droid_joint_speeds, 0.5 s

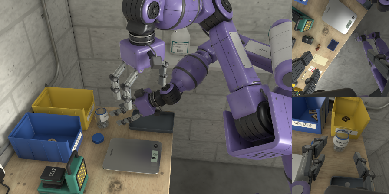R joints 130 19 -98 91 -149 51 -84, 614 351 99, 66 56 -50, 64 -77 0, 78. L joints 159 17 78 106 45 103 78, 330 432 391, 0 0 -100, 0 -100 0, 128. Torso joints 401. Camera -164 794 836, 64 -48 -60, -61 -79 -1

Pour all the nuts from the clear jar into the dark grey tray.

[-0.13, -0.33, -0.07, -0.73, 0.07, -0.37, -0.20, 0.39, 0.00, 0.00, 0.00, 0.00, 0.00, 0.00, 0.00, 0.00, 0.000]
